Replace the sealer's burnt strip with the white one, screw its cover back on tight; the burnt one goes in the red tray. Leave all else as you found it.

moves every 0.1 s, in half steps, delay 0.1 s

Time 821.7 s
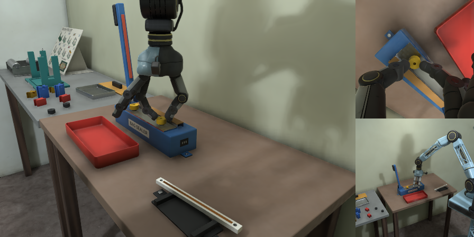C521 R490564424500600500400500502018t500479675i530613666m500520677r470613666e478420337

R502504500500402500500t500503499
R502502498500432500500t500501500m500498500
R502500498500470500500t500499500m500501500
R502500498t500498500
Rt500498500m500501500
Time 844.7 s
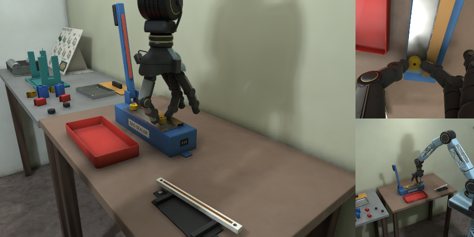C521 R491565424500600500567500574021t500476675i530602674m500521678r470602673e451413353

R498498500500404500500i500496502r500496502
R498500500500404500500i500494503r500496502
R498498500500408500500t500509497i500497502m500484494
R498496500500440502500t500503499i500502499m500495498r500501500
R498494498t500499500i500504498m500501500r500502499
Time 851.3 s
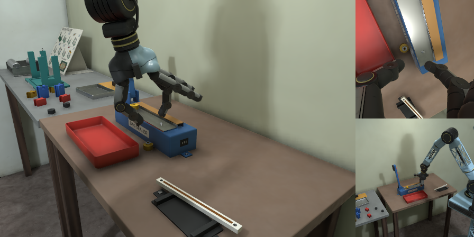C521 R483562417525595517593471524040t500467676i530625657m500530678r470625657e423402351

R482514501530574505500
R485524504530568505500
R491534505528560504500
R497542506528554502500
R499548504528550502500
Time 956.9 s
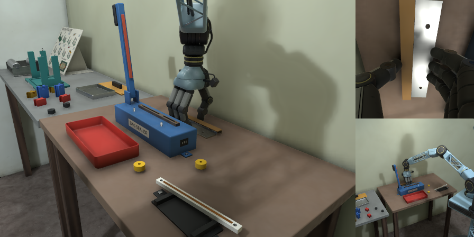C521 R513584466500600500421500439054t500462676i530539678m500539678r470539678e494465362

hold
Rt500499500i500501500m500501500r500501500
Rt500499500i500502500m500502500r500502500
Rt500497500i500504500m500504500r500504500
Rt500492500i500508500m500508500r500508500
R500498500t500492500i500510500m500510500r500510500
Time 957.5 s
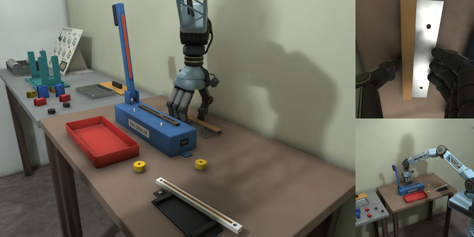C521 R513584466500600500421500439059t500459676i530542678m500541678r470541678e494466362

R500490500i500506500
R500478500i500501500m500501500r500501500
R500456498i500498500m500497500r500498500e502482488
R500436500r500497500
R500416498i500498500
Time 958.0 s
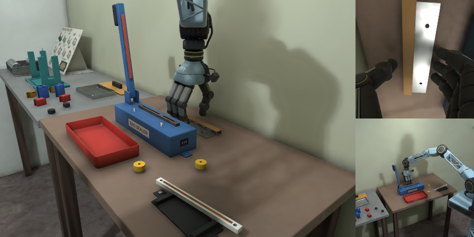C521 R513578466500600500421500439072t500452676i530548678m500547678r470548678e494463361

R498410500
R500416500
R500434500
R500460498
R500478500
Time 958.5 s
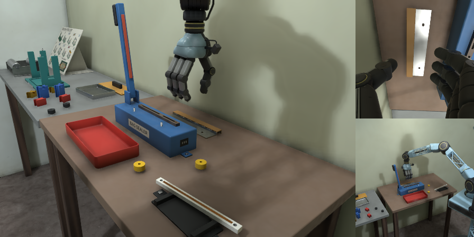C521 R513560466500600500421500439071t500452676i530546678m500546678r470547678e492453357

hold
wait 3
Rt500499500
Rt500493502i500511501m500506501r500511501
Rt500478504i500532501m500521503r500531501
Rt500465502i500553495m500535501r500552494
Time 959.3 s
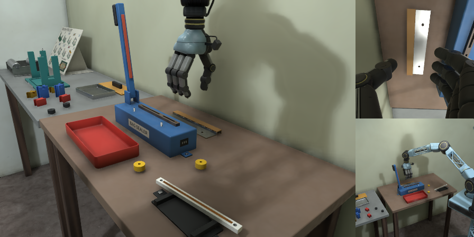C521 R513557466500600500421500439073t500451676i530548679m500547678r470548679e491452357

Rt500463498i500557484m500537498r500557484
Ri500542482r500543482
Rt500486497i500521488r500523487
Rt500493498i500512491m500504499r500511492
Ri500509493r500509493
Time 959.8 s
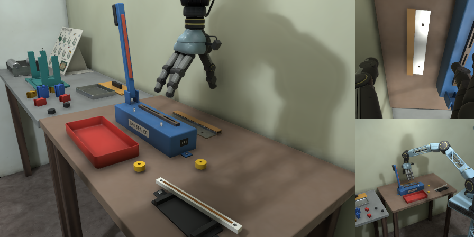C521 R513557466500600500421500439152t500411677i530616664m500589678r470616664e491452357

R498498498t500500499m500498500
R493498493t500505500m500494500
R484498483t500508500m500491500
R467500468t500510500m500490500
R451500454t500511500m500490500
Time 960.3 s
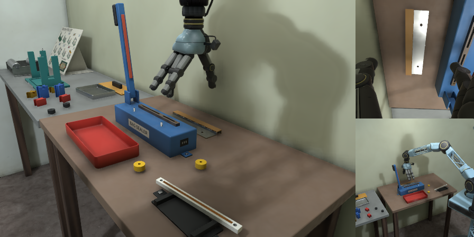C521 R512557465500600500421500439152t500411676i530625657m500586678r470625657e491451355

R433498439t500509500m500490500
R424500429t500507500m500489500e494440448
R420502429t500506500m500489500
R429508434t500506499m500489500
R449522451t500507499m500489500
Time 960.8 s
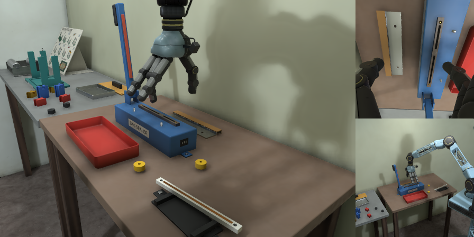C521 R495557449501600501421501439119t500425677i530625657m500568678r470625657e489436344

R468536471t500508499m500489500
R487534490t500508500m500488500
R496522497t500509500m500488499
R500508500t500509500m500488494
Rt500509500m500489489
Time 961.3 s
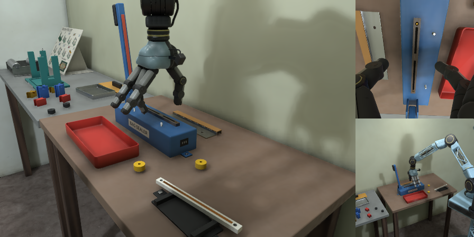C521 R488563442500600500421500439092t500435676i530625657m500551678r470625657e488433342

Rt500509500m500489485
Rt500510500m500490488
Rt500510498m500490492
Rt500510493m500490497
Rt500511488m500494499
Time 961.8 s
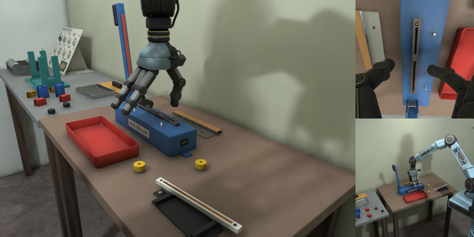C521 R488564442500600500421500439061t500448676i530625657m500532661r470625657e488434343

Rt500511485m500495500
Rt500510488m500496500
Rt500509493
Rt500508497
Rt500507500
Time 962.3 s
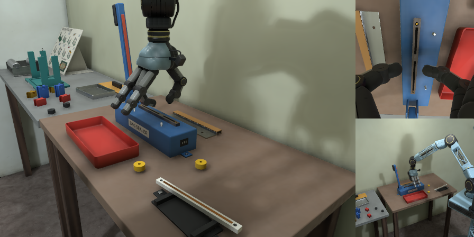C521 R488564442500600500421500439035t500466658i530625657m500524660r470625657e488434343

Rt500506500
Rt500502500m500499499
R498504502t500504498i500498502m500494497r500498502
R497508504t500501500i500499500m500500501r500499500
R495512505t500501500m500498500
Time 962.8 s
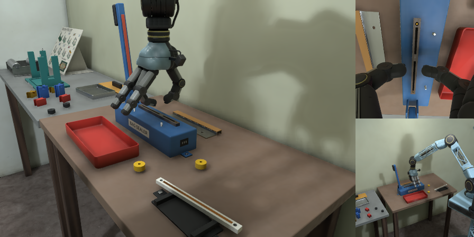C521 R488564442500600500421500439026t500473657i530625657m500522659r470625657e488434343

R495512503t500501501i500502498m500503502r500501499
R495512503i500503497r500505496
R497512504i500503497r500505496
R497512504i500505496m500501500
R495512503
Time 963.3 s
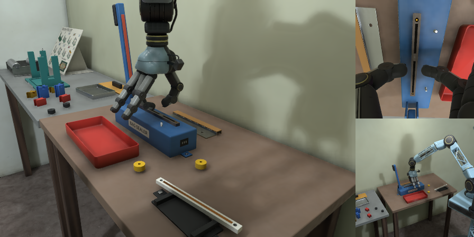C521 R486567443500600500421500439025t500474658i530621661m500522660r470624658e488436345

R495512503i500505496
R497514504i500504497
R498518502i500502498
R498520502
R498518500
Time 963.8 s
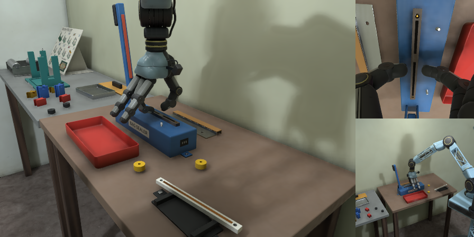C521 R486571444500600500421500439025t500475658i530625657m500523660r470624658e489437347

R500514500i500502498
hold
R500502500
Rt500502500i500502498m500498500r500501499
Rt500505500m500495500
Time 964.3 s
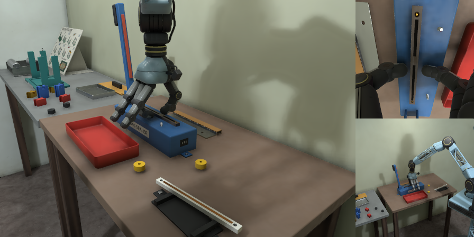C521 R485574444500600500421500439025t500475658i530623659m500523660r470624658e489439348

hold
Rt500504500m500495500
Rt500503500m500495500
Rt500503500m500495500
Rt500503500m500495500
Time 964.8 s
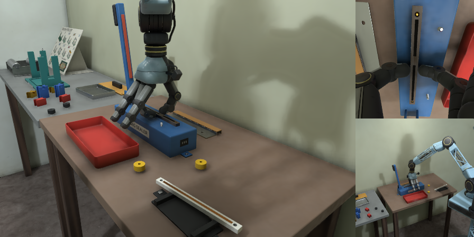C521 R485574444500600500421500439013t500480658i530622659m500516660r470623659e489439348

Rt500499500m500500501
Rt500503497i500501499m500493496r500500499
Rt500508495i500497502m500486491r500497503
Rt500512493i500493505m500481488r500493506
Ri500492506m500483490r500492506
Rt500512494i500495504m500482490r500492506
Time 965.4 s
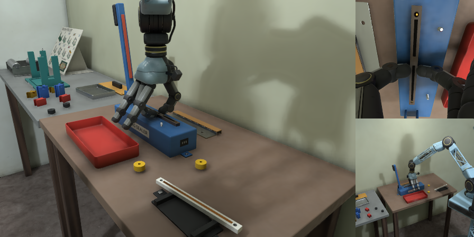C521 R485574444500600500421500439008t500482657i530616665m500513659r470619662e489439348

Ri500498501r500493505
Rt500512494m500481489r500493504
Ri500499500
R500496500i500495503r500495503
R500488500i500493504r500493504
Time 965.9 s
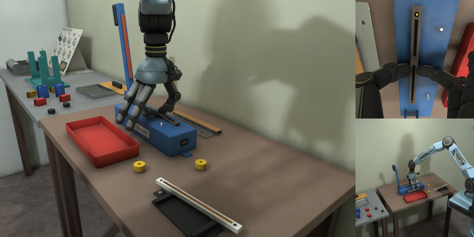C521 R485574444500600500421500439007t500482657i530609669m500513659r470606671e489439348

R500480500
R500474500i500495502
R492462497500502500500i500496502r500497501
R483446491500504500500i500496502
R453448478500512500500i500495502r500497501
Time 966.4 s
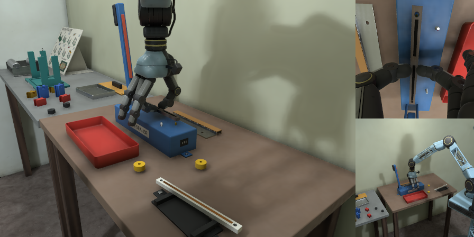C521 R485569444500600500420500440007t500482657i530600674m500513659r470599675e488436346

R417468465500520500500r500496501
R388490454500526500500e449444490
R381498449500530502500
R387502448500530502500
R392506453498528502500
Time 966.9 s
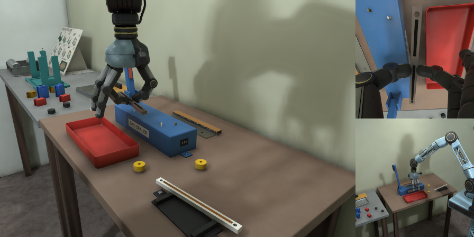C521 R464561435500600501411501455007t500482657i530595676m500513659r470594676e477422342

R413522464498522502500
R445542477500514502500
R478548488
R492536497
R498518500
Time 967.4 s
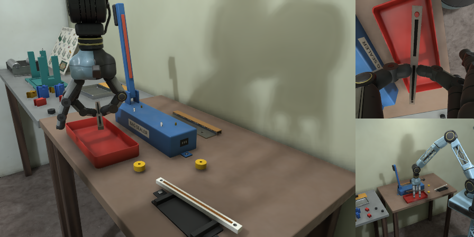C521 R446568427500600501404500470007t500482657i530595676m500513659r470594676e467417346

hold
R500500500500500500500
hold
hold
R500510502496500499500
R497522504494500497500
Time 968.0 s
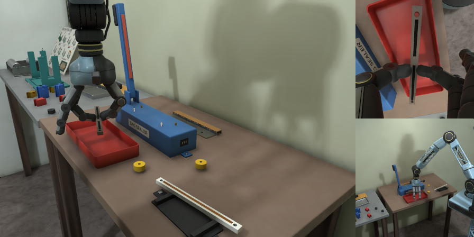C521 R446571427500600500405500470007t500482657i530595676m500513659r470594676e467419348

R497542506490500496500
R497552504486500496500
R500550502486500496500
R500542500490500496500
R500528500
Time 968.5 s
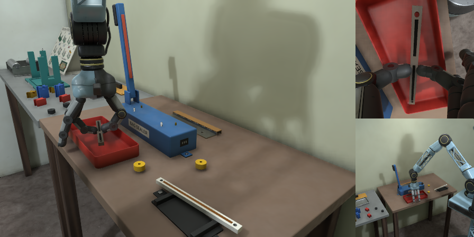C521 R446581427503600491405500470007t500482657i530595676m500513659r470594676e467426357

R500518500t500509496m500485491
Rt500503499m500494498
Rt500499500m500500501
Rm500501500
Rt500499499
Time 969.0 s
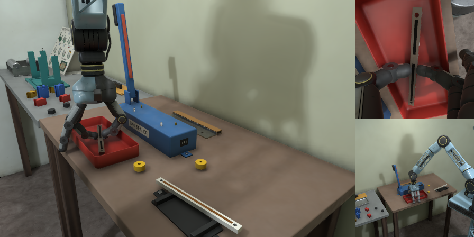C521 R446585427503599490405500470008t500482658i530595676m500513660r470595676e468429360

Rt500498500m500502500
Rt500497500i500502499m500504500r500502499
Rt500498500
Rr500502499
hold
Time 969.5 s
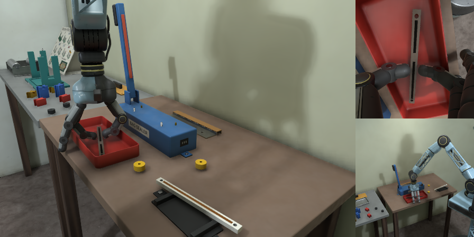C521 R446585427503599490405500470014t500479657i530596675m500517660r470596675e467429360

Rr500501500
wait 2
R500488500
R500472498
R500442498504500501500i500505497m500501500r500504498
R505418493510504504500t500499501i500515492m500502500r500515492
R525412472516532503500t500495501i500517490m500506500r500517490
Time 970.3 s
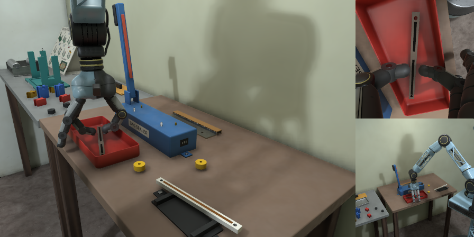C521 R446581427503599490405500470015t500479657i530597675m500517660r470597675e467426357

R550426443516562503500i500516490r500516490
R567452422510588502500i500513490r500514490
R577474413504600503500i500511492r500510492e481446426
R581488410500606502500r500506495e481458440
R583490410498606500500i500504497r500503497e478462448
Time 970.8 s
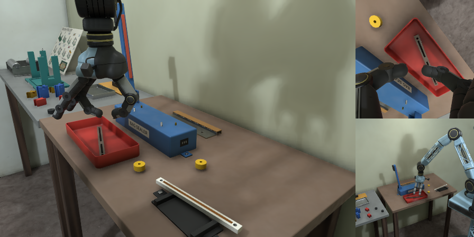C521 R458564414500600501403500525025t500475658i530621660m500523660r470621660e462408336

R581488408498606500500
R579488409500604500500
R581488410500604500500
R581488410498606500500
R581488410498606500500
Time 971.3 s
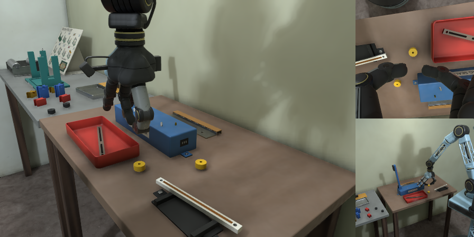C521 R479561391500600501463499593026t500474658i530625657m500523660r470624657e456399323

R581488410498604500500
R579490411498604500500
R574498417498598500500
R559524432500578500500
R542550454500552500500
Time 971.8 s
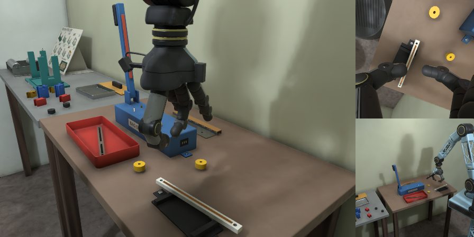C521 R499558368500600500552500585026t500474658i530625657m500523660r470624657e453396316

R520570477498526500500
R507570495
R498552502
R500530502
R500512500
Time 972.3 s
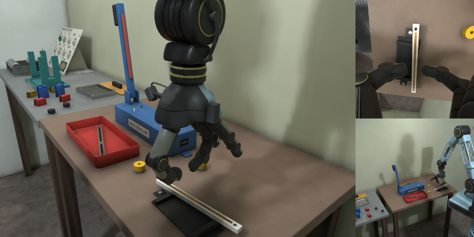C521 R505573362500600500572501570026t500474658i530625657m500523660r470624657e463402322

hold
hold
hold
R500510498
R505522497
R509536493
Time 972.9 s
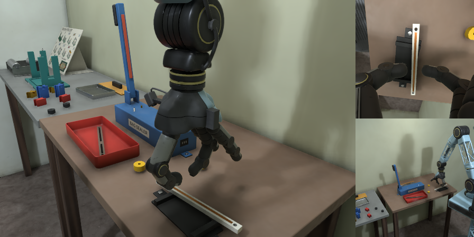C521 R505574362500600500571500570026t500474658i530625657m500523660r470624657e464404324

R511542492500498500500
R507540493
R503530496
R500520500
R500514500
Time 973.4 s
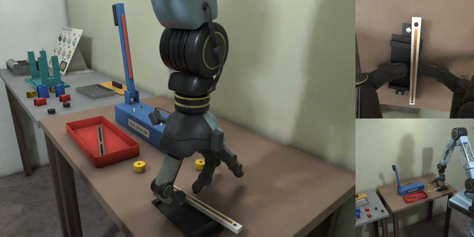C521 R506584360500600500571500571026t500474658i530625657m500523660r470624657e471409327

R500508500
hold
hold
Rt500504500m500497500
Rt500505500m500495500
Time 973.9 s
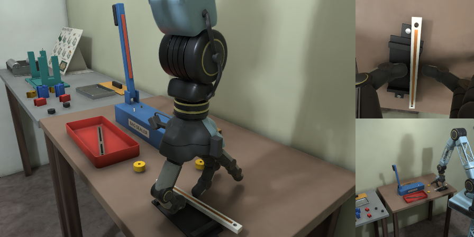C521 R506586360500600500571500571026t500474658i530625657m500523660r470624657e472411328

Rt500505500
Rt500504500m500495500
Rt500503500m500495500
Rt500503500m500495500
Rt500503500m500495500
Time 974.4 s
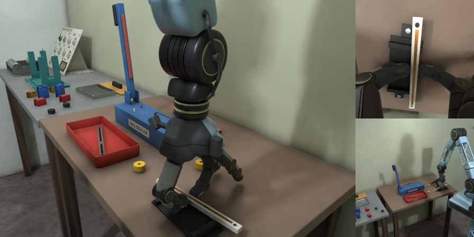C521 R506586360500600500571500571014t500480658i530625657m500517660r470624657e472410328

Rt500501499m500497498
Rt500505496i500497503m500490494r500495505
Rt500510493i500493506m500483489r500493506
Rt500511493i500491508m500482489r500493506
Rt500512494i500492506m500481489r500490508
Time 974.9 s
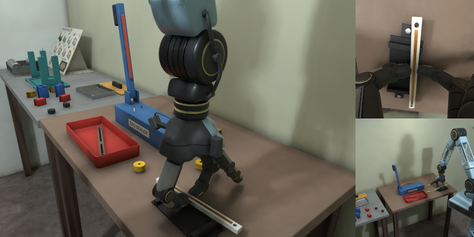C521 R506586360500600500571500571008t500482657i530620661m500513659r470619662e472411328

R500500500i500492506r500493505
Ri500493505
Rr500497502
hold
R500492500
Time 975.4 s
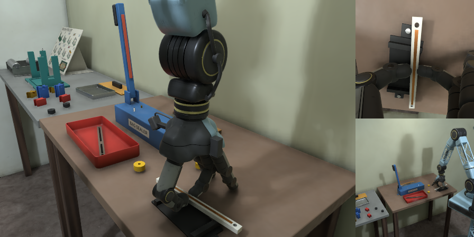C521 R506586360500600500571500571008t500482657i530607671m500513659r470606671e472411328

R500482500
R500466500
R500452500
R499426504500496500500
R496408512500486500500
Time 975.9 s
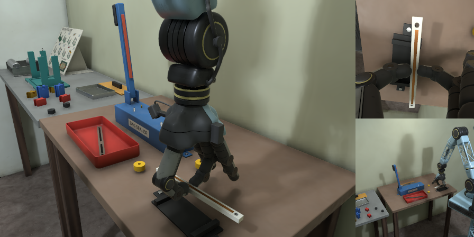C521 R506578361500600500571500571008t500482657i530606672m500513659r470606672e468407325

R488412541500454500500
R481434570500424500500
R478464590500404500500
R477484594500398500500e525516506
R475496593500396502500
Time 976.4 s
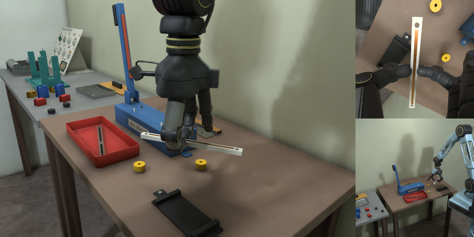C521 R502562375501600500523500597008t500482657i530606672m500513659r470606672e460399318

R477498596500398502500
R475500595500398500500
R475500595502398500500
R475500593502398500500
R477500594502398500500
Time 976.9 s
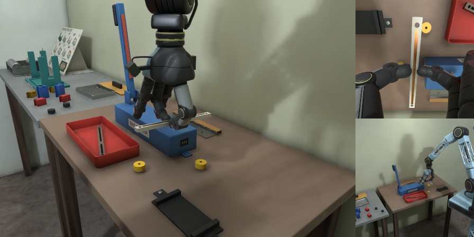C521 R496561399500600499437500577008t500482657i530606672m500513659r470606672e469406324

R475500593502398500500
R475498595502398500500i500502499r500502499
R475498593502398498500
R475500593502398498500
R475504593500400500500
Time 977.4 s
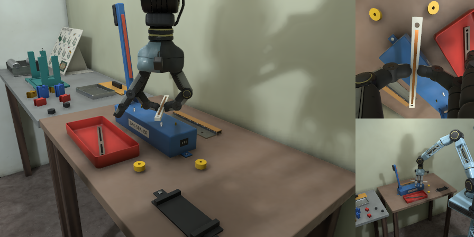C521 R489561423500600500400500498008t500482657i530607671m500513659r470607671e480418332

R478512588500406500500e542570543
R483530566502430500500
R490544539502458500500
R496540515502482498500
R497528504502494498500
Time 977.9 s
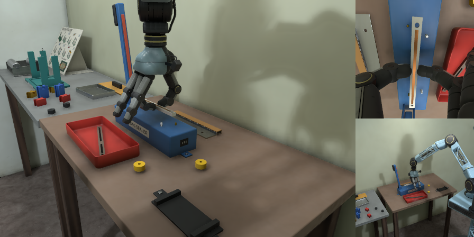C521 R485568439499600499420499440008t500482657i530608670m500513659r470608670e489434342

hold
R500502498
hold
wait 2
R506502503
R511502508502500502500
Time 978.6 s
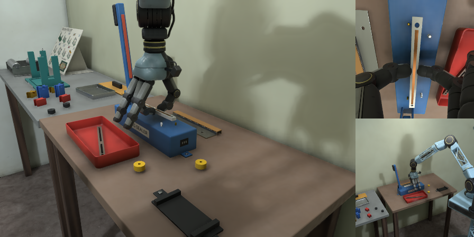C521 R485570440500600500421500439008t500482657i530608670m500513659r470608670e489435343

R513504510
R511504508502500502500
R505506505
R502508502
R500510500
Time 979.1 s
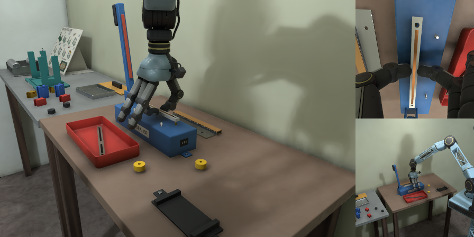C521 R487572441499600501421499439008t500482657i530608670m500513659r470608670e491438344

R500508500
R500508500
R500508500
R500506500
hold
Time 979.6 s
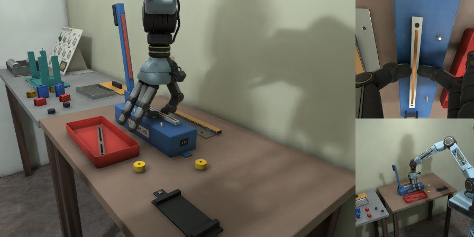C521 R487574442499600501421500439008t500482657i530608670m500513659r470608670e491439344

hold
Rt500508496m500485492
Rt500503499m500494498
Rt500499500m500499500
Rm500501500
Rt500499500
Rm500501499
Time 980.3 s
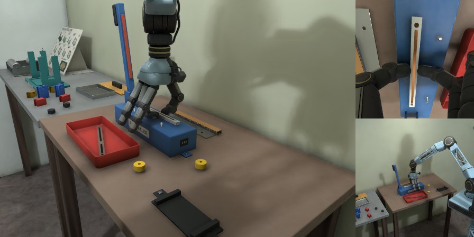C521 R487574442499600501421500439010t500481657i530608670m500514660r470608670e491439345

Rt500497500m500503500
R500498500t500493500i500506496m500508500r500505496
R500492500t500491501i500508494m500509501r500509494
R500480500498500498500t500494501i500512491r500513490
R500462500t500499501i500511491m500502501r500511491
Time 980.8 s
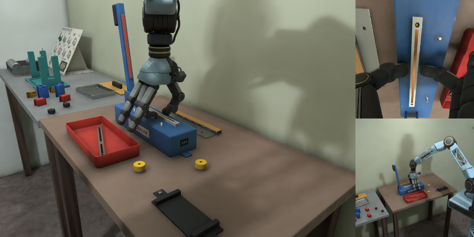C521 R487574442499600501421500439023t500475657i530612668m500521659r470611668e491439344

R498448500i500509493r500508493
R500444498i500505495m500499500r500505495
R500446500t500501500
R498462500
R500478500498500500500r500501499
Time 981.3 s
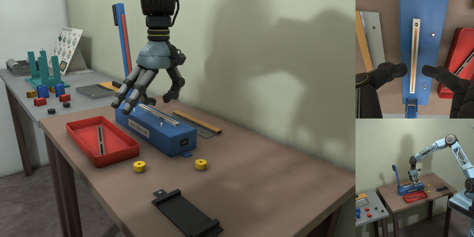C521 R487562441500600501421500439026t500474658i530623658m500523660r470623658e488433341

hold
hold
hold
hold
Rt500498503i500499502m500502503r500499502
Rt500484514i500491508m500516513r500491508
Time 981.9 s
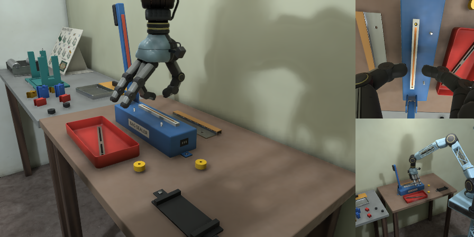C521 R487559441500600500421500439026t500474658i530624657m500523660r470624657e487431341

Rt500463520i500479515m500541520r500479515
Rt500447516i500471518m500552515r500471518
Rt500448506i500475514m500545506r500475514
Rm500526499
Rt500481496i500493503m500516497r500493503
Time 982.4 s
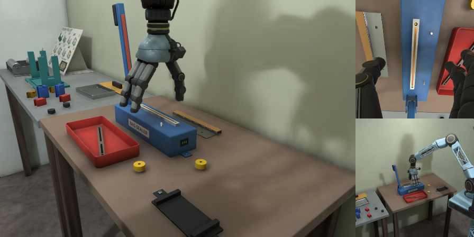C521 R487559441500600500421500439126t500426680i530597675m500575681r470598675e487432341

hold
hold
R509498507t500502499i500496500m500496499r500496500
R520498517t500506500i500493500m500492500r500493500
R535498534t500509500i500491500m500489500r500490500
